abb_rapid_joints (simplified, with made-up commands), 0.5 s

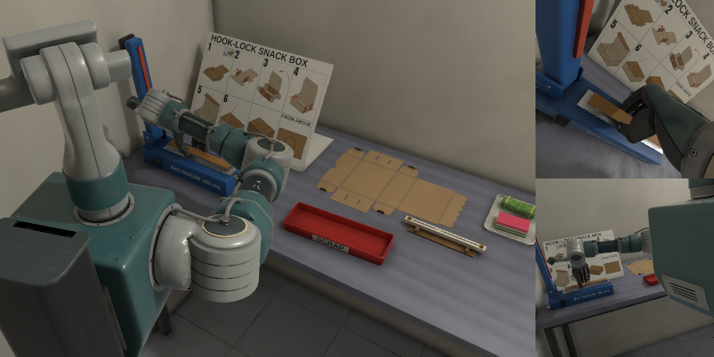R joints 75 -1 -80 71 33 -93 86, 630 134 76, 4 -1 -100, 95 -31 4, 19, tips 15 29 123, 21 63 125, 4 64 125, -13 64 122, -28 59 109. Torso joints 632. Camera -384 -351 860, 75 20 -63, 25 -97 -1
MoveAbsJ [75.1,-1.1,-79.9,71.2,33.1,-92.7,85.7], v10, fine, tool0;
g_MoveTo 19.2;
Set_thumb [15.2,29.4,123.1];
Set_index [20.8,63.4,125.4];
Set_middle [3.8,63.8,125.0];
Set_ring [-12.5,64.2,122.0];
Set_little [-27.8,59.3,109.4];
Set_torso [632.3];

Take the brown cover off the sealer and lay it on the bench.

MoveAbsJ [76.3,-1.1,-78.7,71.7,33.8,-94.3,85.2], v40, fine, tool0;
g_MoveTo 3.8;
Set_thumb [22.5,78.7,92.9];
Set_index [19.7,31.8,110.2];
Set_middle [4.7,46.5,117.4];
Set_ring [-11.7,56.1,119.5];
Set_little [-27.7,59.0,109.4];
